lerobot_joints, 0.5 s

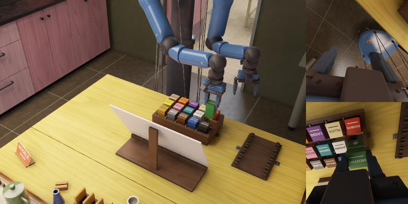R joints -42 33 72 0 -105 -109, 482 151 176, 0 0 -100, 48 88 0, 44. L joints 29 -15 125 0 -110 -30, 300 340 127, 0 0 -100, 0 -100 0, 94. Torso joints 824. Base. Camera 1692 -42 1074, -80 -6 -60, -7 100 0
{"right_j1.pos": -42.4, "right_j2.pos": 32.8, "right_j3.pos": 72.3, "right_j4.pos": -0.1, "right_j5.pos": -104.9, "right_j6.pos": -109.1, "right_grip.pos": 46, "left_j1.pos": 29.5, "left_j2.pos": -15.1, "left_j3.pos": 124.9, "left_j4.pos": 0.0, "left_j5.pos": -109.7, "left_j6.pos": -29.6, "left_grip.pos": 100, "t1.pos": 823.9, "forward.pos": 0.0, "left.pos": 0.0, "turn_left.pos": 0.0}

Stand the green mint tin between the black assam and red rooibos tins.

{"right_j1.pos": -42.4, "right_j2.pos": 32.0, "right_j3.pos": 67.2, "right_j4.pos": -0.1, "right_j5.pos": -99.0, "right_j6.pos": -109.1, "right_grip.pos": 44, "left_j1.pos": 29.5, "left_j2.pos": -15.1, "left_j3.pos": 124.9, "left_j4.pos": 0.0, "left_j5.pos": -109.7, "left_j6.pos": -29.6, "left_grip.pos": 100, "t1.pos": 823.9, "forward.pos": 0.0, "left.pos": -0.2, "turn_left.pos": 0.0}
